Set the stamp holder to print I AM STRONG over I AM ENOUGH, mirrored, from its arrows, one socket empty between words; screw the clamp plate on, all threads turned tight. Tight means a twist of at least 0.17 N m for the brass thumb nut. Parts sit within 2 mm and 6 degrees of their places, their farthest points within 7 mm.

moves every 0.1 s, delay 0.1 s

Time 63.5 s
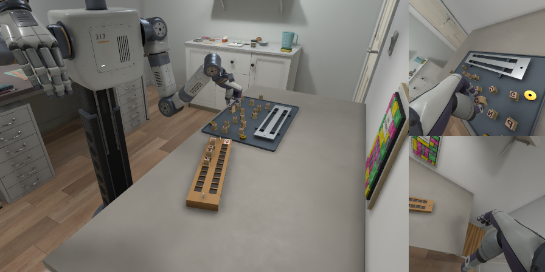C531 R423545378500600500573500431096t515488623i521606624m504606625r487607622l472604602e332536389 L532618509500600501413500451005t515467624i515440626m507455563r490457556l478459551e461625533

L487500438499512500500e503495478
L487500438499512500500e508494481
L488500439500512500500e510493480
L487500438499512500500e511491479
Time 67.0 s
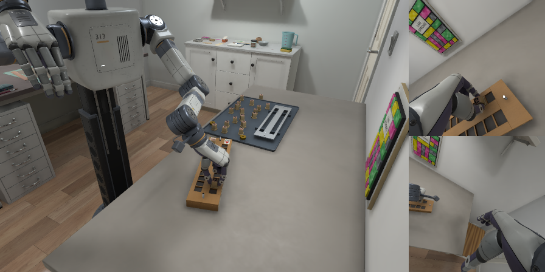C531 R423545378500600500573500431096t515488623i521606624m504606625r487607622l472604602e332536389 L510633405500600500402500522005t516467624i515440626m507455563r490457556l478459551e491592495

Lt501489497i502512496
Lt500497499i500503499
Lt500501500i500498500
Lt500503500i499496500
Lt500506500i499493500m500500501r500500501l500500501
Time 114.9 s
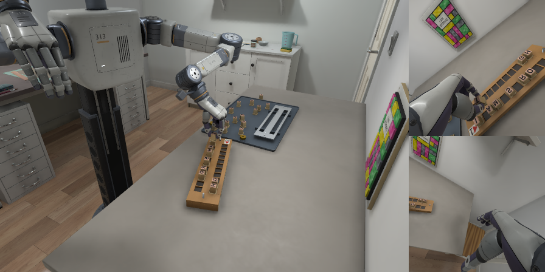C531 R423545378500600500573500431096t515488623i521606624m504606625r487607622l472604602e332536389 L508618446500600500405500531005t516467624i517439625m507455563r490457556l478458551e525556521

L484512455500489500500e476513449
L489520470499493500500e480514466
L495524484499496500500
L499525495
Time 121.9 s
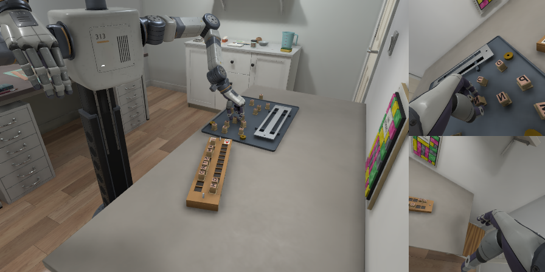C531 R423545378500600500573500431096t515488623i521606624m504606625r487607622l472604602e332536389 L539638527500600500406500535009t515470624i515437625m506456574r490460566l478461560e507546606

Lt500496500i501505500
Lt500497499i501504499
Lt501491497i502510496m500500498r500499498l501499498
Lt501484495i502516494m500500497r500500497
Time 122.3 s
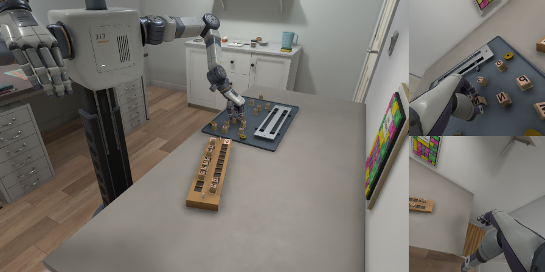C531 R423545378500600500573500431096t515488623i521606624m504606625r487607622l472604602e332536389 L539638527500600500406500535006t515469625i516439626m506456574r490460566l478461559e507546606

Lt501483494m500500497r500500497l501499497
L500499500t502483494i503516494m500500497r500500497
L500494500m500500497r500500497l501500498
L500488500t502484495m500500497r500500497l500500498
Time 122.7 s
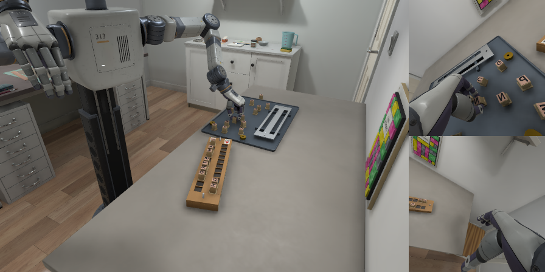C531 R423545378500600500573500431096t515488623i521606624m504606625r487607622l472604602e332536389 L539638527500600500406500535005t515468624i516440625m506456570r490460562l479460556e506545607

L500483500m500500497r500500497l500500498
L500480500
L500486500m500500497r500499497l500499498
hold
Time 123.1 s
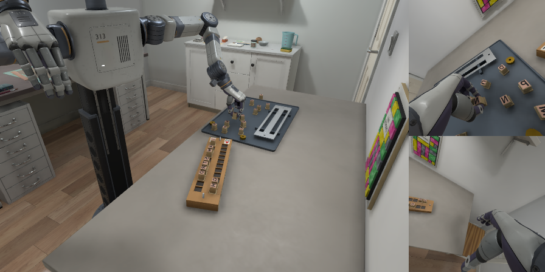C531 R423545378500600500573500431096t515488623i521606624m504606625r487607622l472604602e332536389 L539630527500600500406500535005t515468624i517440625m507456567r490460559l479460554e503544609

L500500500m500500497l500499498
hold
Lt503484495m500499498r500499499l500499499
hold
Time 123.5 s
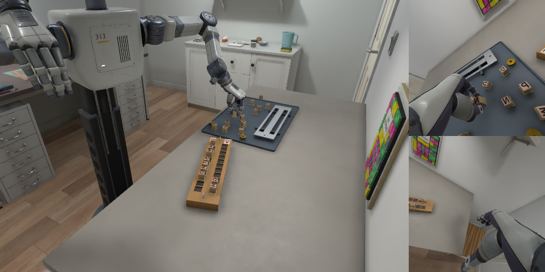C531 R423545378500600500573500431096t515488623i521606624m504606625r487607622l472604602e332536389 L539630527500600500406500535005t515468624i517440625m507456564r490459557l478459552e503544609

hold
L500490499r500498499
L499480497
L496475489
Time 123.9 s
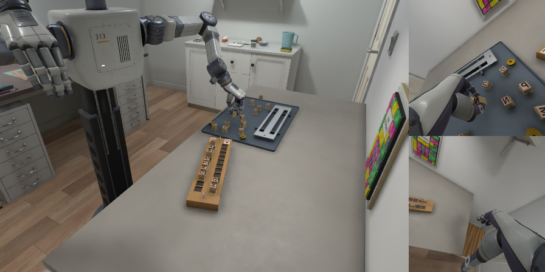C531 R423545378500600500573500431096t515488623i521606624m504606625r487607622l472604602e332536389 L539627527500600500406500535005t516468624i517440625m507455563r490457556l478458551e502543610

L492475478500499500500
L488481463500498500500
L485490452500497500500
L483497444500497500500e543511445
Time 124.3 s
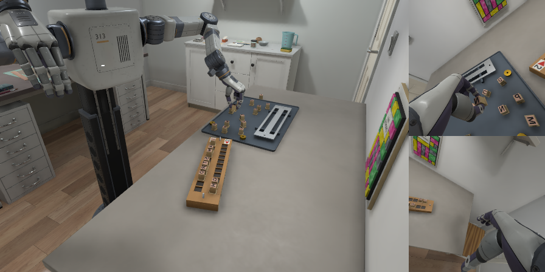C531 R423545378500600500573500431096t515488623i521606624m504606625r487607622l472604602e332536389 L535618515500600500406500533005t516468624i517440625m507455563r490457556l478458551e511546601

L482500442501497500500e542509436
L481499442501497500500e536510431
L479500442500497500500e529509430
L480500443500497500500
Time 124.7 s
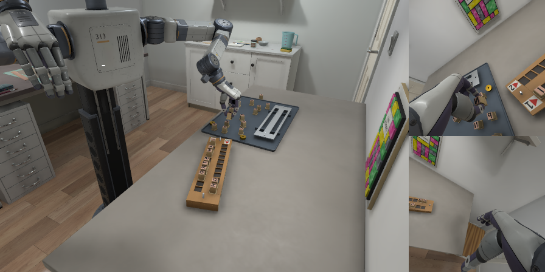C531 R423545378500600500573500431096t515488623i521606624m504606625r487607622l472604602e332536388 L527618491500600500404500529005t516468624i517440625m507455563r490457556l478458551e527550572

L481500443500497500500
L481500442500497500500
L480500442500497500500e500508430
L480500442499497500500e495505434
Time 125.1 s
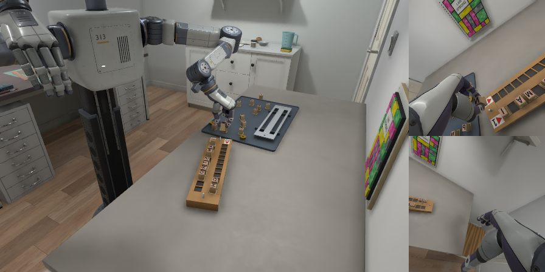C531 R423545378500600500573500431096t515488623i521606624m504606625r487607622l472604602e332536388 L518618466500600500403500524005t516468624i517440625m507455563r490457556l478458551e530554542

L480500442499498500500
L480500442500498500500
L481500442500497500500
L481500443500497500500e476502443
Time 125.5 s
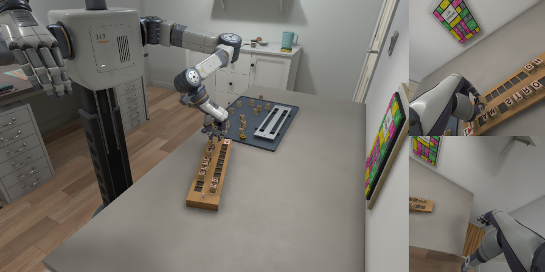C531 R423545378500600500573500431096t515488623i521606624m504606625r487607622l472604602e332536389 L510618441500600500402500520005t516468624i517440625m507455563r490457556l478458551e523557516

L481500443499497500500
L482502446499497499500
L483507451
L487515464500498500500
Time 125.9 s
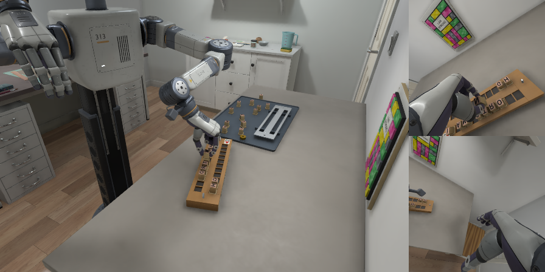C531 R423545378500600500573500431096t515488623i521606624m504606625r487607622l472604602e332536389 L502619417500600500401500516005t516468624i517440625m507455563r490457556l478458551e510559494

L492521476
L497524488e487510490
L500523497e494508497
L501516500t503484495
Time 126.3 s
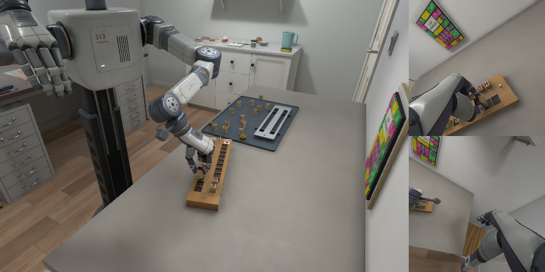C531 R423545378500600500573500431096t515488623i521606624m504606625r487607622l472604602e332536389 L498628408500600501401500514005t516468624i517440625m507455563r490457556l478458551e503563488

L500510501
hold
hold
hold
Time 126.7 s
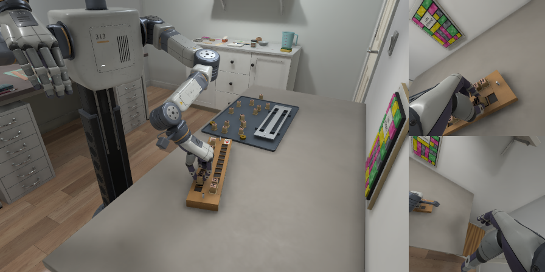C531 R423545378500600500573500431096t515488623i521606624m504606625r487607622l472604602e332536389 L498631409500600500401500515005t517468624i517440625m507455563r490457556l478458551e503565488

hold
hold
L500500499500502500500
L500501498500505500500
L500502499500505500500
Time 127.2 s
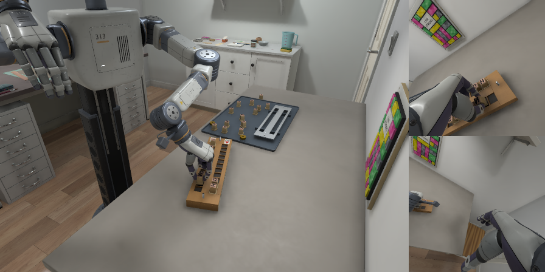C531 R423545378500600500573500431096t515488623i521606624m504606625r487607622l472604602e332536389 L498631408500600500402500518005t517468624i517440625m507455563r490457556l478458551e503565489

L500503500500503500500
L500504500
L500505499
L500505499
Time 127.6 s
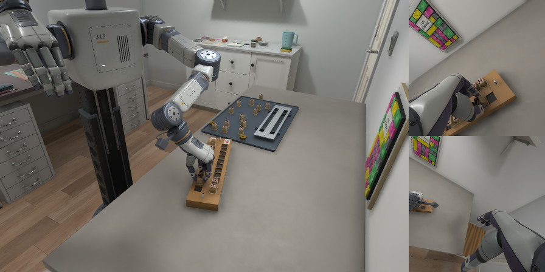C531 R423545378500600500573500431096t515488623i521606624m504606625r487607622l472604602e332536389 L498633408500600500402500520005t517468624i517440625m507455563r490457556l478458551e503565489

hold
hold
hold
Lt501489497i500510497
Lt500497499i500502499
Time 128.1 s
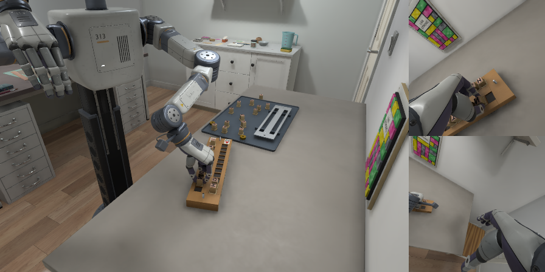C531 R423545378500600500573500431096t515488623i521606624m504606625r487607622l472604602e332536389 L498634408500600500402500520006t517468624i517440625m507455563r490457556l478458551e503566489

Lt500501500i500499500
Lt500503500i501497500
Lt500505500i500494500m500500501r500501501l500500501
Lt499506500i499493500m500501505r500502504l501502503
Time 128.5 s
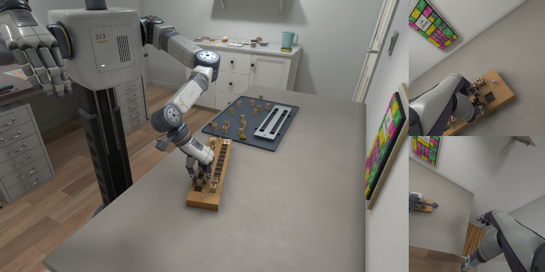C531 R423545378500600500573500431096t515488623i521606624m504606625r487607622l472604602e332536389 L499634408500600500402500520010t516471624i517438625m507455563r490457556l478458551e503566489

Lt499503500i499495500m500501506r500501503l501503504
Li499498500m500500506r500502506l500501504
L500497500m500500506r500501504l500500503
L500489500m500500505r500500504l500500503
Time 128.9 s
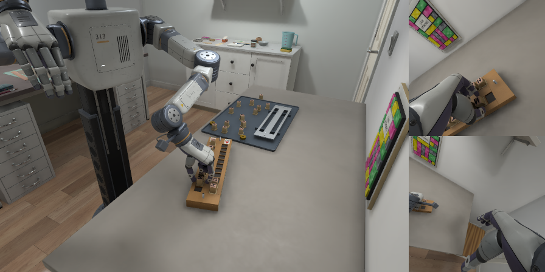C531 R423545378500600500573500431096t515488623i521606624m504606625r487607622l472604602e332536389 L499634408500600500402500520016t516475624i515432625m507456570r490459561l478460556e503566489

L501479502m500501503r500500502
L504472508r500500502l500500502
L508471518m500500501r500500502e519483515
L515478531500501500500r500500502l501500501e527486528
